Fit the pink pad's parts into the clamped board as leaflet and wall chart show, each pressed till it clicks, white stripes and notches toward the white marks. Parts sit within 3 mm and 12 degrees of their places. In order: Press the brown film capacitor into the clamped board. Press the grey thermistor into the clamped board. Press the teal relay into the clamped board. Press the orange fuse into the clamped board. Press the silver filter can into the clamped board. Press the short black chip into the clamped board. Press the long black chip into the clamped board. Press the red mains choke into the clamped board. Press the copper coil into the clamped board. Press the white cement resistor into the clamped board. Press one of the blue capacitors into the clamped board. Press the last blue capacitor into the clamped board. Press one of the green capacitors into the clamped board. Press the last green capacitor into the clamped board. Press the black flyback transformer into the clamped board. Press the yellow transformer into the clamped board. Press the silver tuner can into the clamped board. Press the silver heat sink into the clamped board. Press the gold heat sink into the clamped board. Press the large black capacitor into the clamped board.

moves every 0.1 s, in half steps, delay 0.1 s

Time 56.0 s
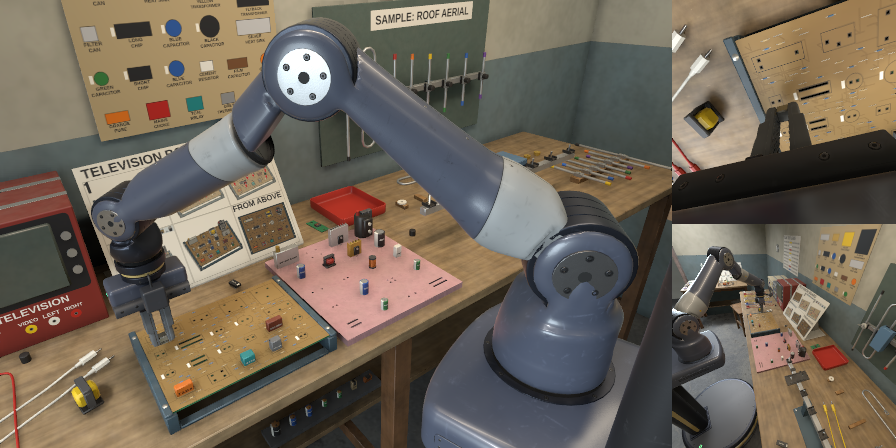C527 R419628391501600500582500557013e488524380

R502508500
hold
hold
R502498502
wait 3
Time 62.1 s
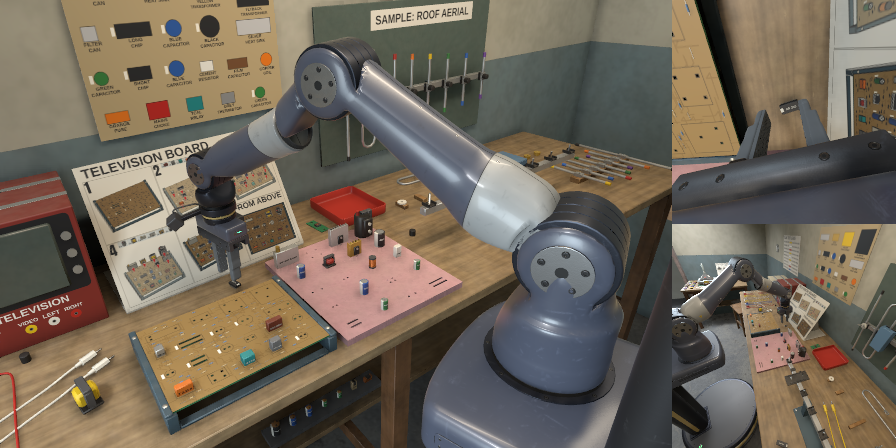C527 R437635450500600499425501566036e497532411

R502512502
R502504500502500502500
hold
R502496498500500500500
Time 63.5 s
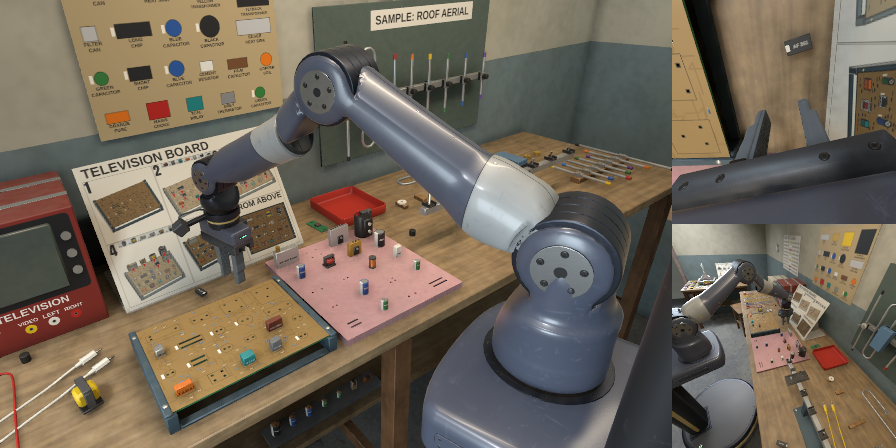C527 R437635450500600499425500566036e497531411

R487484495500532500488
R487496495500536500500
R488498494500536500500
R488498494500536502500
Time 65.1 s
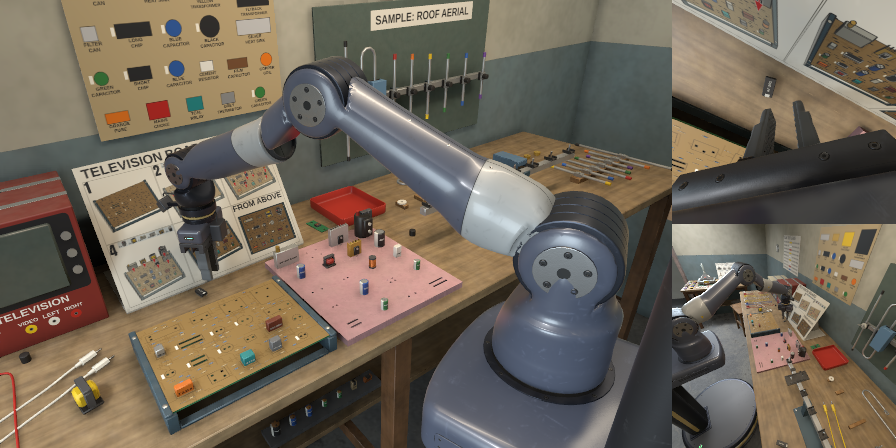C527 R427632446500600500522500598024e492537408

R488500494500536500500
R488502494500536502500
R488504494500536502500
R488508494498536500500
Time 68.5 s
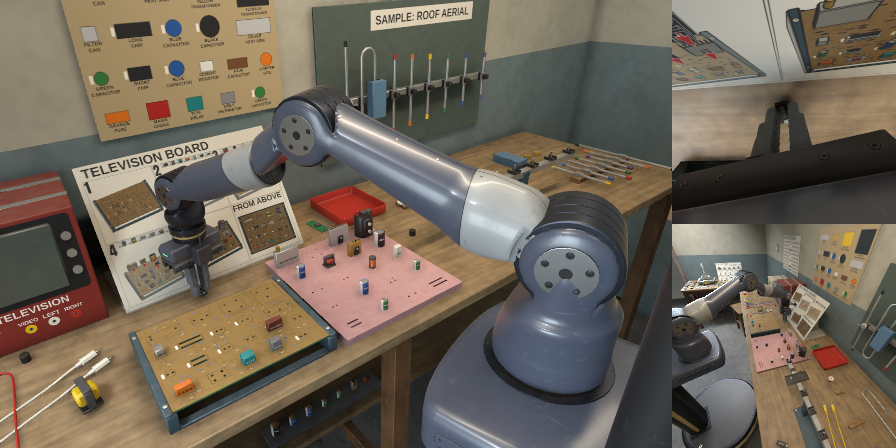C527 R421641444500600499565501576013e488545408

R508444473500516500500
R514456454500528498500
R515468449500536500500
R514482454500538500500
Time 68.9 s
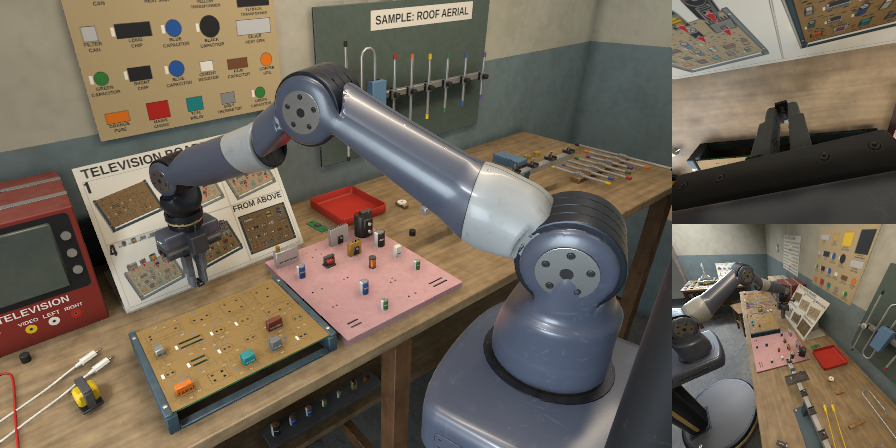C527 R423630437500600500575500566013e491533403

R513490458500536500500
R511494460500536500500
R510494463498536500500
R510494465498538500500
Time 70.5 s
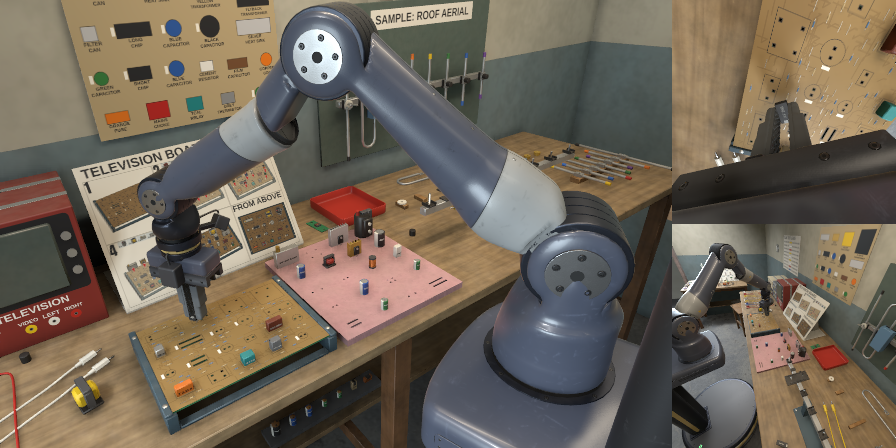C527 R431627406500600500591500459013e495517387

R512496464500538500500
R512494462500536500500
R513496458500536500500
R514498456498538500500
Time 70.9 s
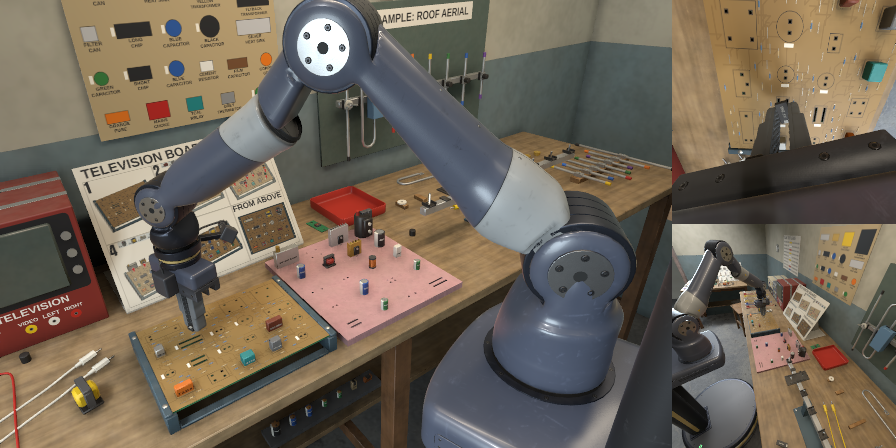C527 R433627398500600500576500435013e497514382

R516504453498536500500
R514510454500530500500
R511518469500518500500
R507520486500508500500
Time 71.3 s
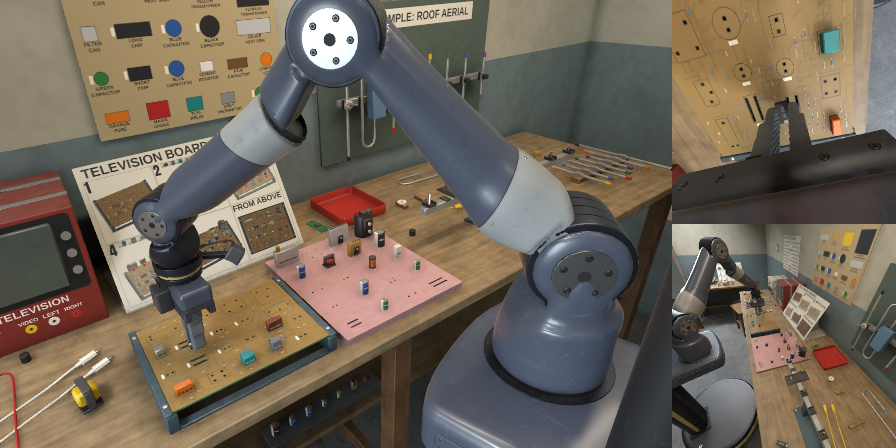C527 R436628388500600500558500419013e497513378

R503512497
hold
hold
R500502500
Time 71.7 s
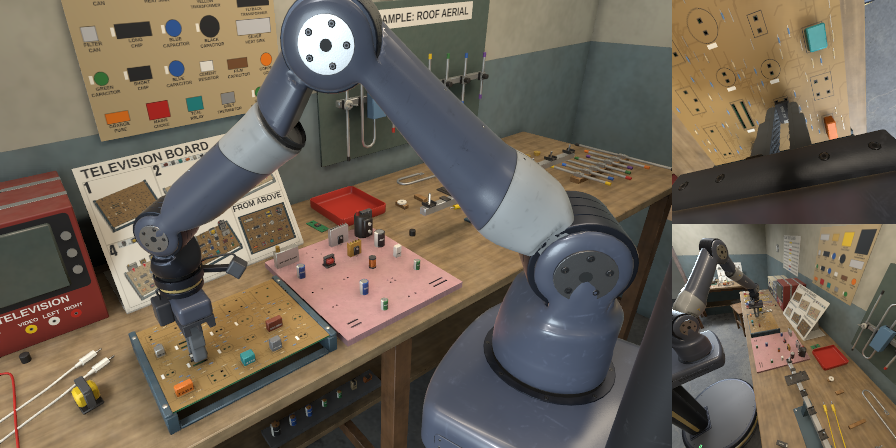C527 R436631388500600500557499418013e496514378

R500506500
R500508502502502500500
R500506502
R502506500
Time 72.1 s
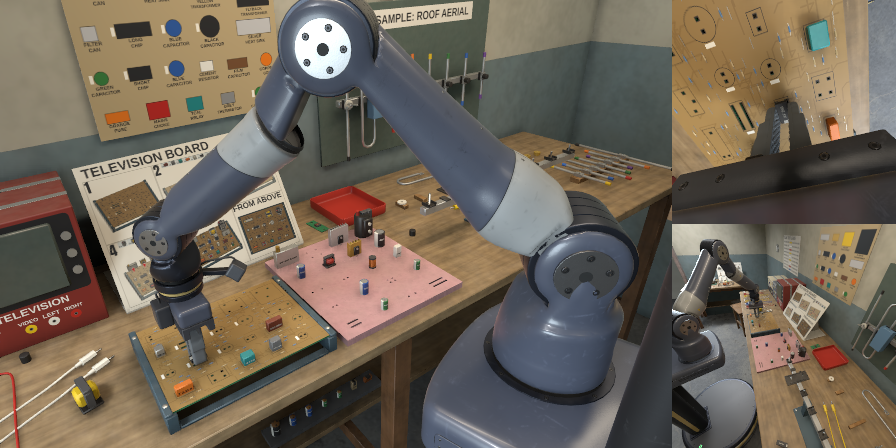C527 R435633388501600500556500417013e495515378

R504506499
R502506502
R502506502
hold
R502502502
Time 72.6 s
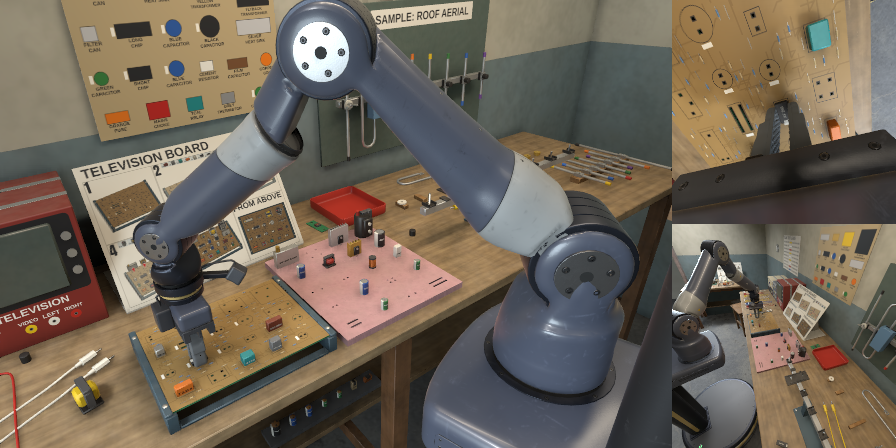C527 R436633388501600500556500417013e494516378

R502500502
R502498500
hold
hold
R502498502500500502514
R502498502500500500507
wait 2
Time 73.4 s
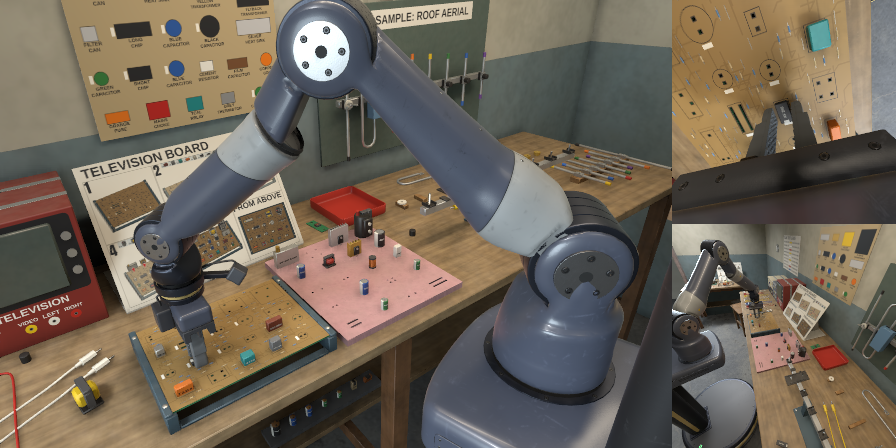C527 R436633388501600501556500417020e495516378

hold
hold
R507474503
R516452509500500502530
R547456528498502502500
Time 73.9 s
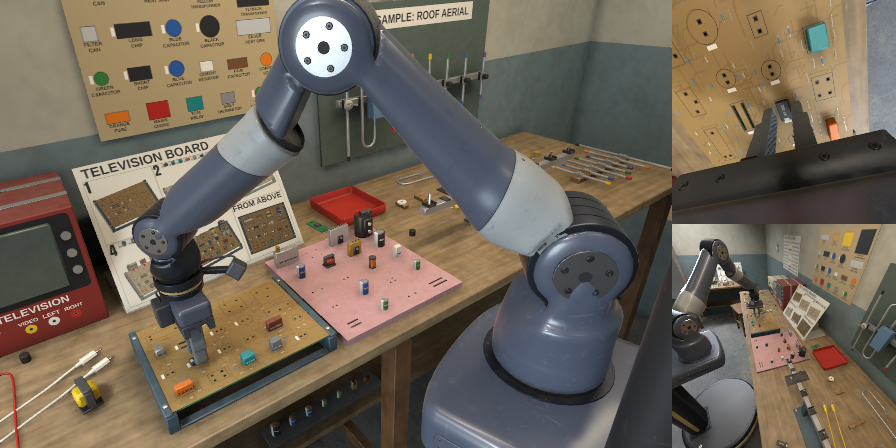C527 R437628388500600501556500417022e498512378

R580474545498504500500
R593486555500506500500
R595492556500506500500
R597496556500506498500
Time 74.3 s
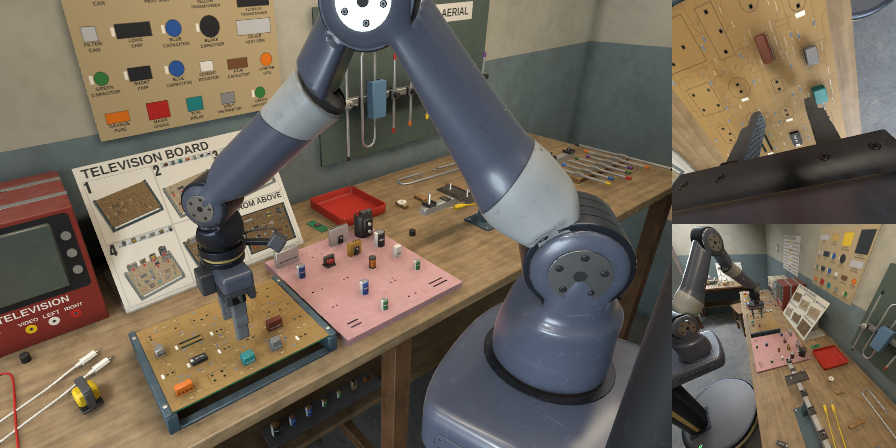C527 R455625400500600500553500415050e509503383

R597498556502508498500
R597498556502508500500
R597496556500508500500
R600496559500510500500
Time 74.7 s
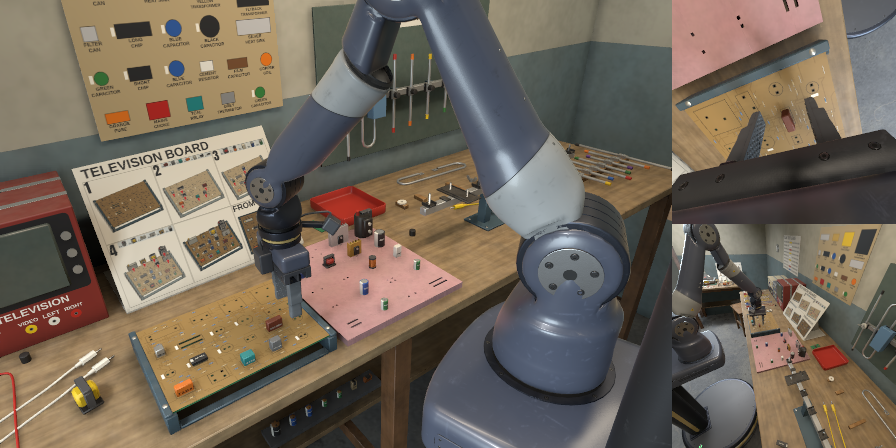C527 R477625412500600500548500412050e520498390

R597498558500510500500
R597498556500510498500
R595498556502510498500
R597498558502510500500
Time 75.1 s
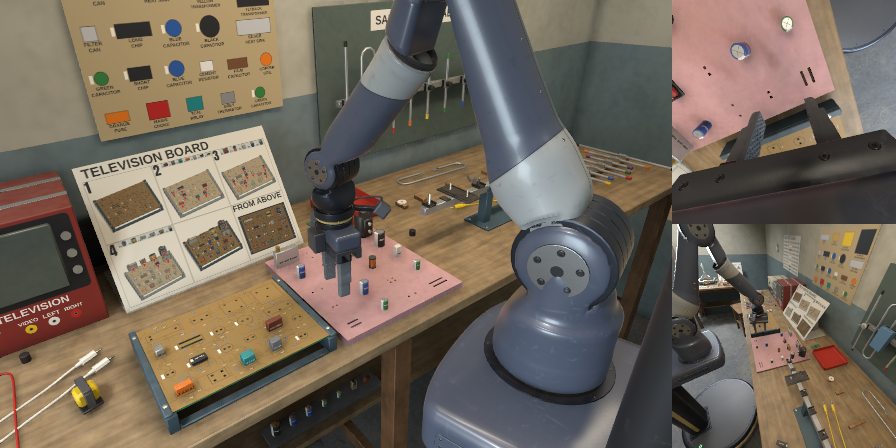C527 R497624425500600500541500409050e531494396

R597498558502510500500
R597498556500510498500
R595498558500512498500
R598498560502512498500
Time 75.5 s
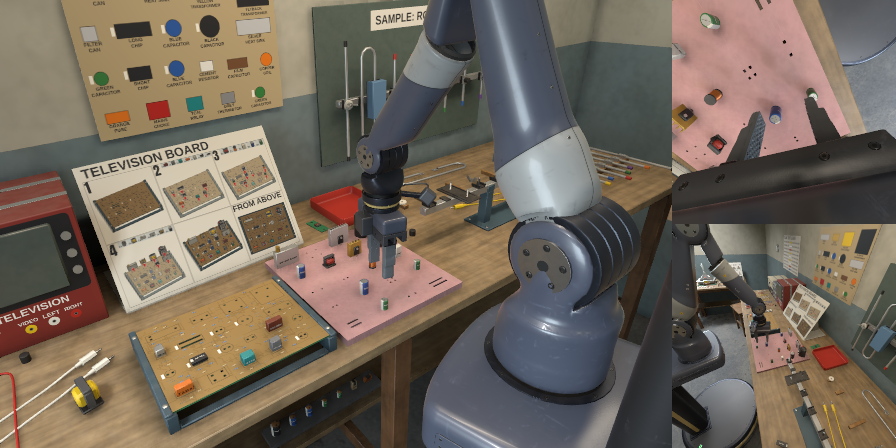C527 R518624437500600499533499406050e542493402

R597498558502510498500
R595498558500510500500
R595498558500512500500
R598498560502512498500
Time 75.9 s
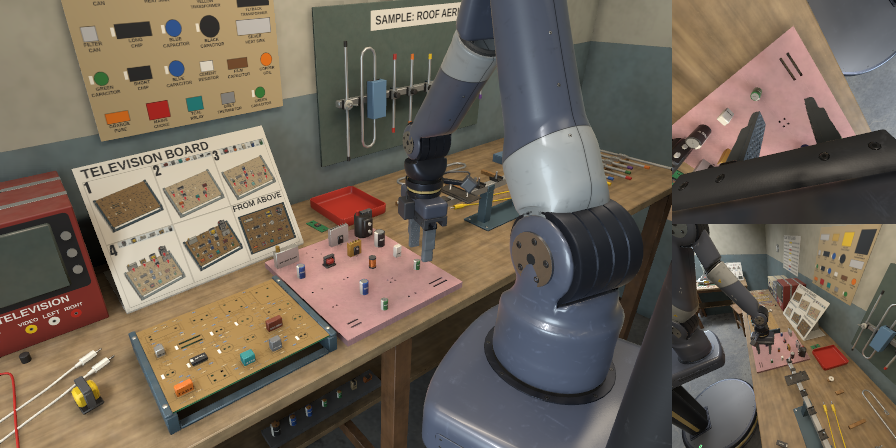C527 R539624450499600499525500403050e552494408

R597498558502510498500
R598498560500510498500
R596498560500510498500
R598500560502510498500
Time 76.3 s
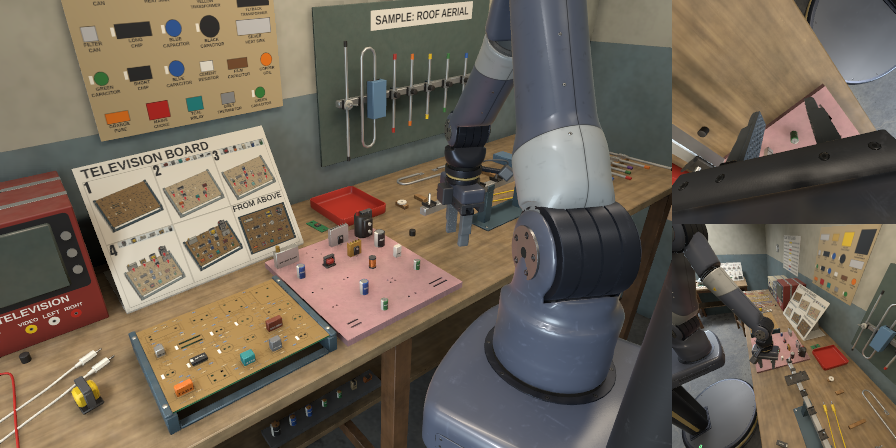C527 R560623463499600499517499402050e562497414

R597498558502510500500
R595498556500510500500
R596498560500510498500
R595500558502508498500
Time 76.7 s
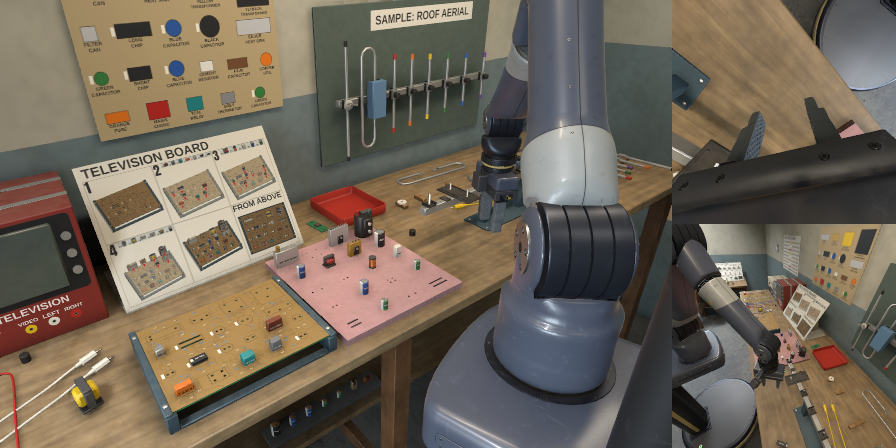C527 R581623476499600499510499400050e573502421

R597500556502508498500
R597500558500508500500
R595506558500508500500
R590520553
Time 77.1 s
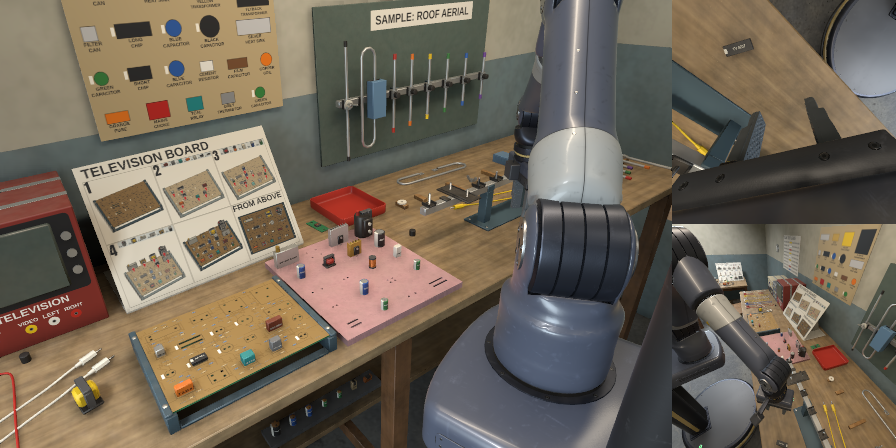C527 R602624488499600499504499400050e584510428

R583534547502504498500
R557548532502504498500
R533554519
R514546509
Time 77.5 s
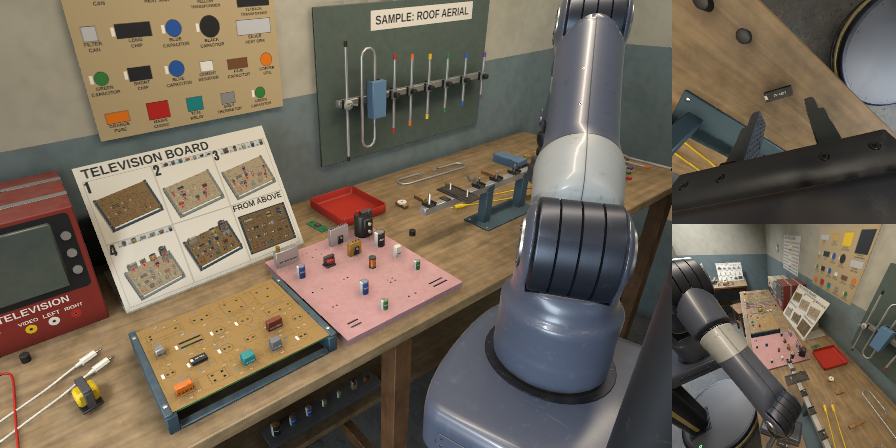C527 R616633496500600499502499400050e592522435

R503530503
R500514500
R500504498
hold
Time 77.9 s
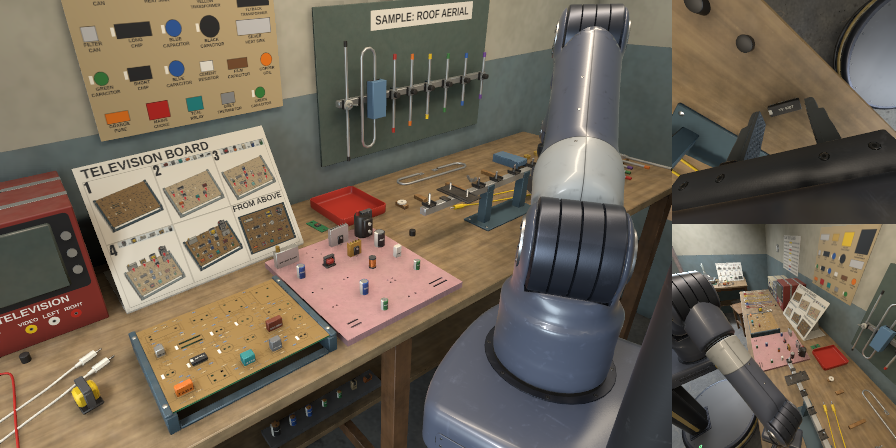C527 R617638497500600500502500400050e593525437

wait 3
R498498498
R495498497
hold
hold
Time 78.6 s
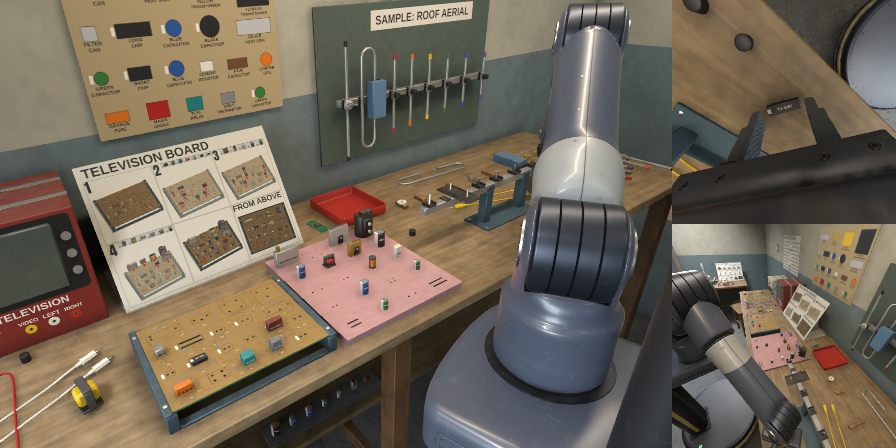C527 R616638497500600500502500400050e593525437

hold
R500506500
R500512500
R500514500
R500512498
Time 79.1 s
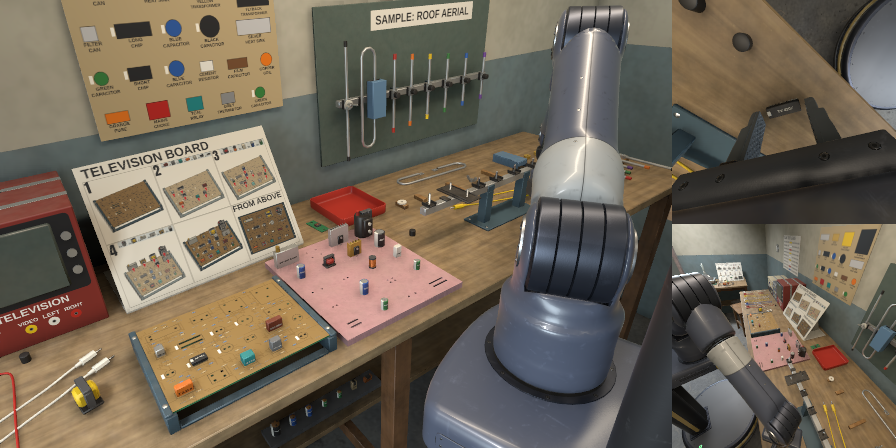C527 R616640497500600500502500400050e593526438

R500508498
R500504498
hold
R498500498500502500460
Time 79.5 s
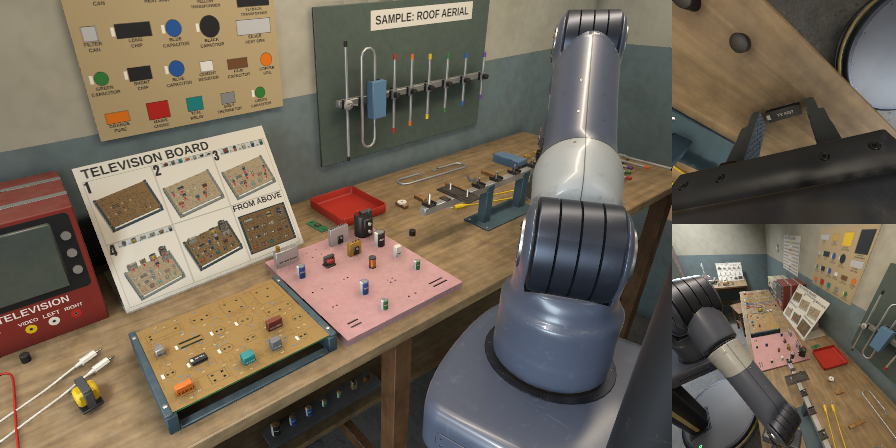C527 R616641497500600500502500400050e593527438

R498500498500502500460
R500500498500500500460
R500498498500500500490
R500498498500500500490
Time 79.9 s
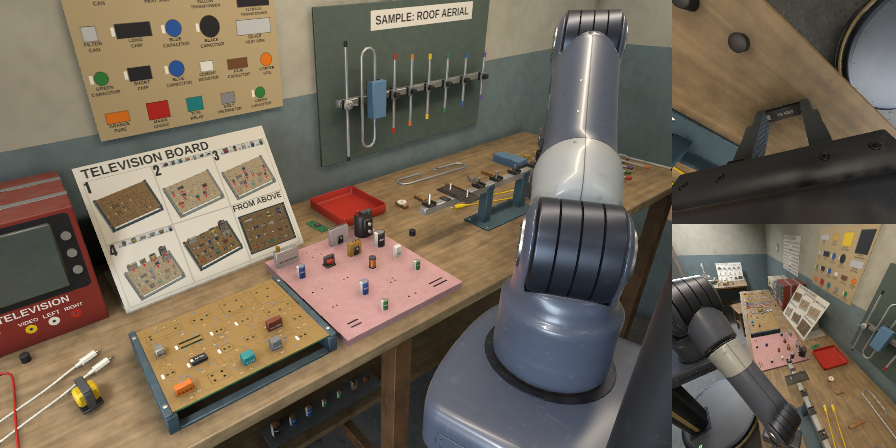C527 R616641497500600500501500400039e593527438

R500500500500500500490
hold
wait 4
R498474498
R498446498
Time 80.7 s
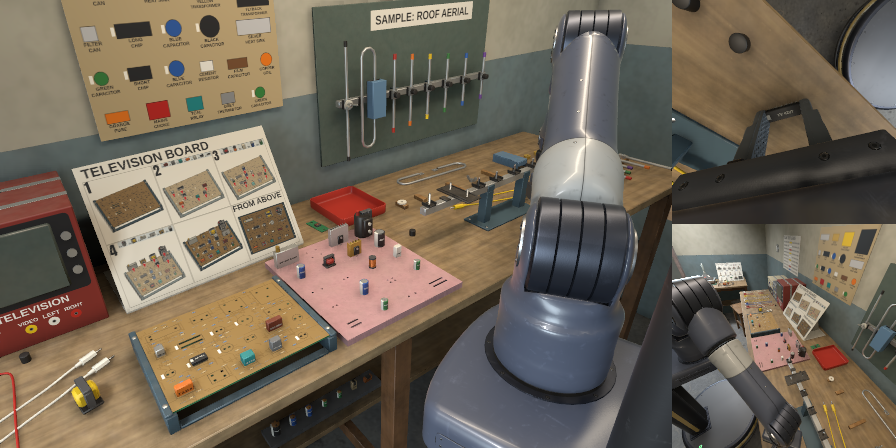C527 R616640497500600500501500400039e593526438

R500418498
R495404495500498500500
R467412481500494500500
R435434468500488500500
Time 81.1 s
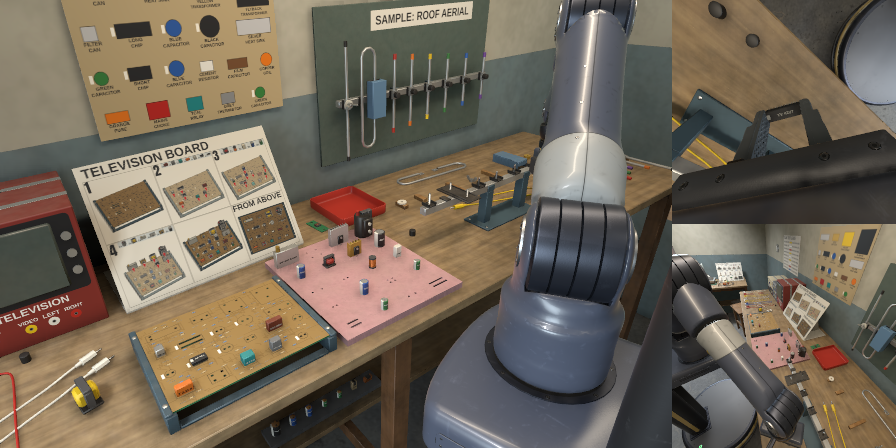C527 R613621495500600500503500400039e589515430

R414458456500482500500
R407478452498478500500
R404490448498476500500
R404496450498474500500
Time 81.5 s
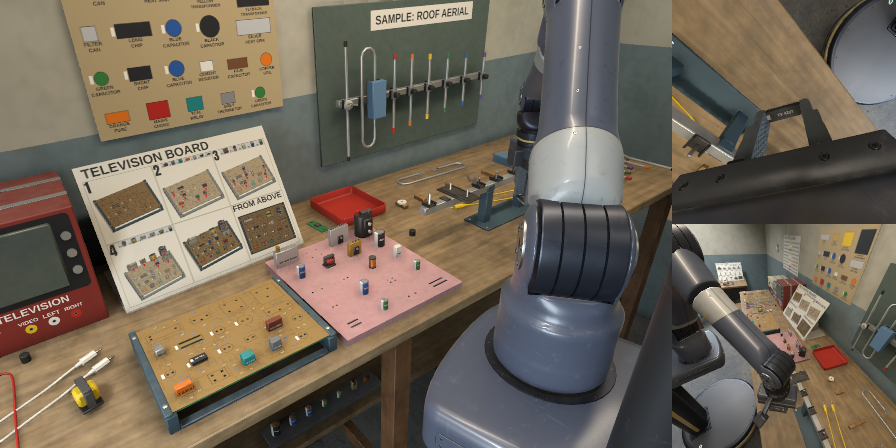C527 R594616485501600500518500402039e578504422

R402500449500472502500
R402504449500470502500
R404504450500470500500
R404504450498468500500
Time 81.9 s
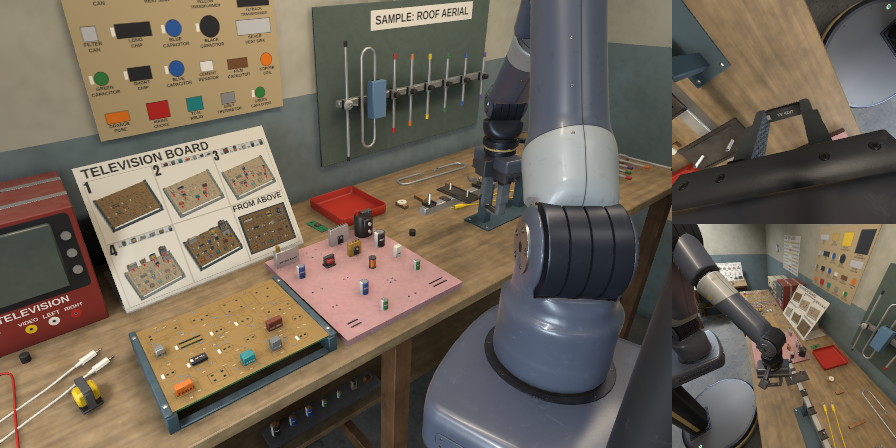C527 R573616474501600500540500408039e568498415

R404504450498466502500
R404504450500464502500
R405502452500464502500
R407504452498464500500
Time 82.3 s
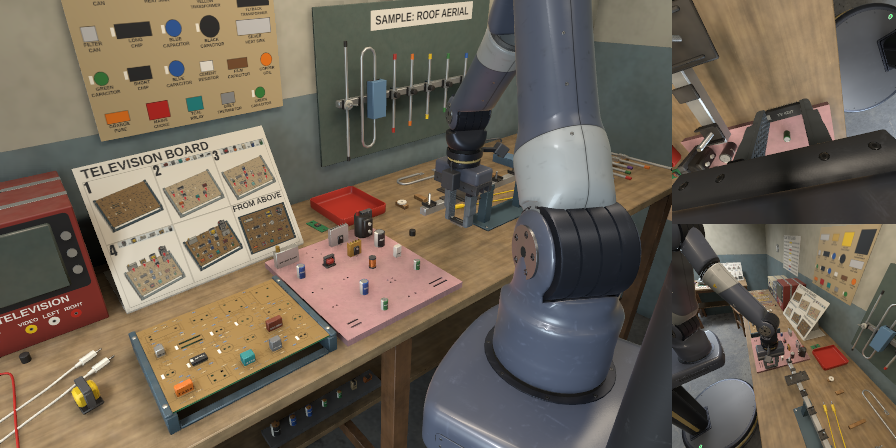C527 R552617463500600500563500422039e559494410

R409504451498464500500
R409504453500464502500
R410504455500464502500
R412504455500464502500
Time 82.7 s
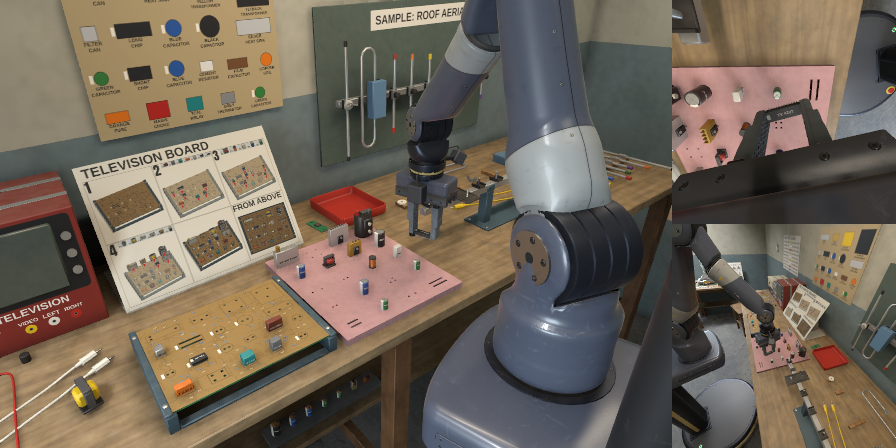C527 R532618453501600500581499442039e550493405

R412504455500462502500
R411504453498462500500
R412504455498464500500
R412504455498464502500
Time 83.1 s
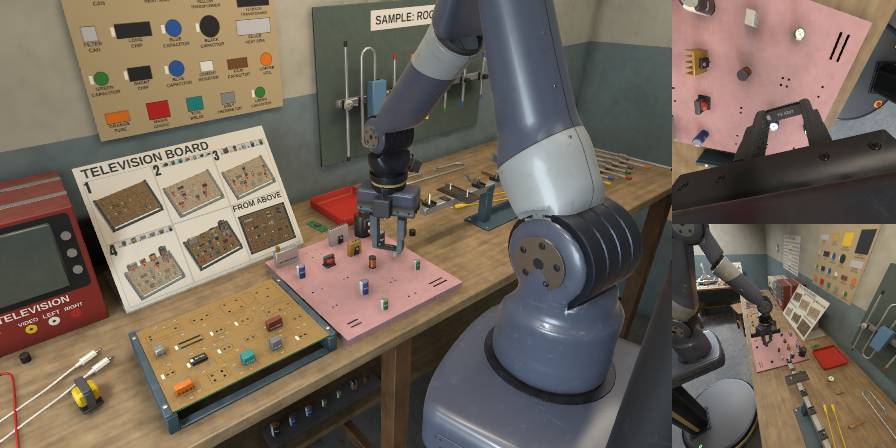C527 R513619442501600500594499467039e540493401

R410504455498464502500
R410504455500464500500
R409504453500464500500
R407504454498464502500
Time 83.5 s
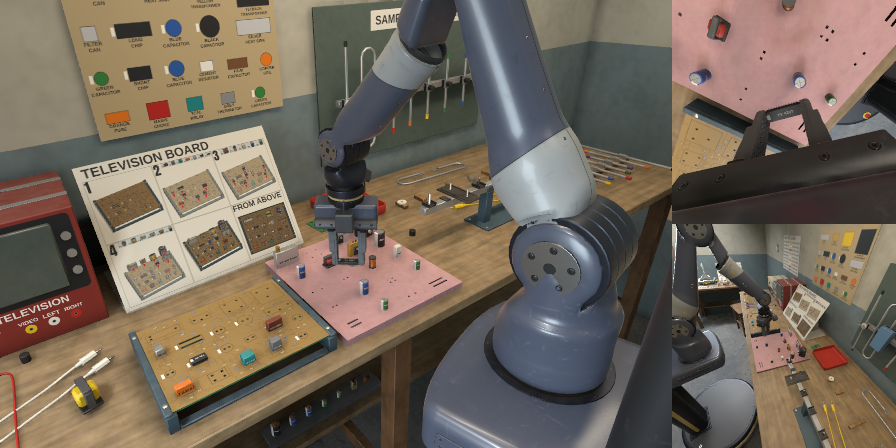C527 R493620432501600500600499494039e530495397

R405504452498466502500
R402506451500466502500
R407506452500466502500
R405504452498466500500
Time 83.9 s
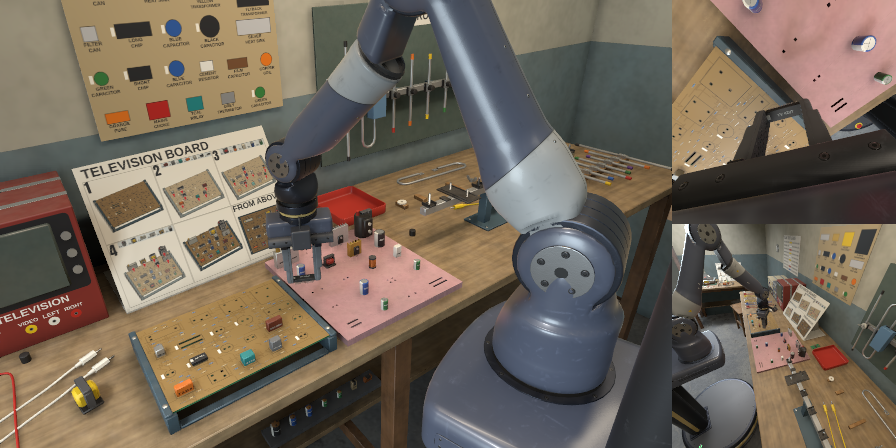C527 R472622421500600500598500520039e519499393

R404504450498470500500
R404504450500472502500
R404504450500472502500
R405504452498474502500
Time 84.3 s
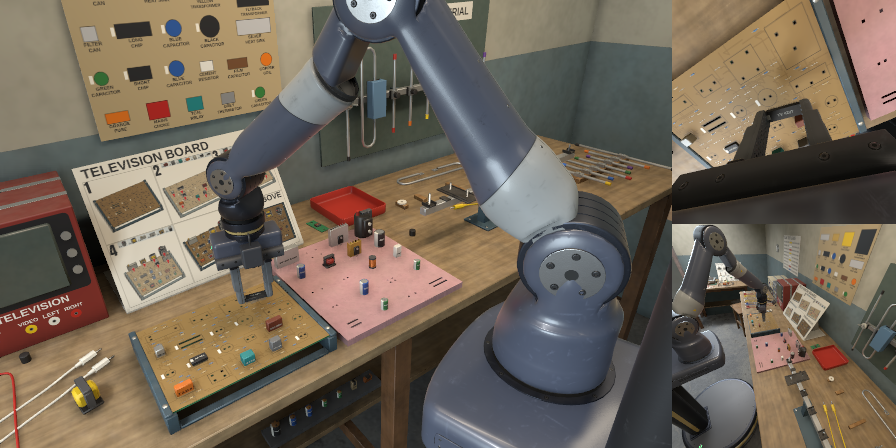C527 R451623410501600500591499542039e507506388

R407506452498478500500
R411508453500480500500
R430520463500484502500
R453530476500490502500
